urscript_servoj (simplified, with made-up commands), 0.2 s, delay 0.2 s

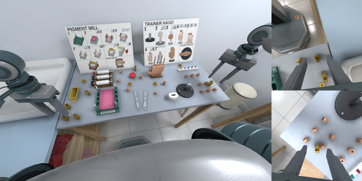R joints 124 93 -117 112 -88 97 -104, 413 -588 75, 0 1 -100, 83 55 1, 56. L joints 109 68 -107 140 -76 90 -118, 352 323 75, -17 3 -98, 16 99 0, 56. Torso joints 606. Camera 124 -15 500, 57 -11 -82, -19 -98 0
right: servoj([2.1601, 1.6235, -2.0351, 1.9508, -1.5436, 1.6881, -1.8173])
right: rq_move(143)
left: servoj([1.9056, 1.1817, -1.8610, 2.4423, -1.3216, 1.5706, -2.0678])
left: rq_move(144)
set_torso([0.606])

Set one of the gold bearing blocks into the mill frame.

right: servoj([2.1564, 1.6220, -2.0350, 1.9520, -1.5522, 1.6900, -1.8160])
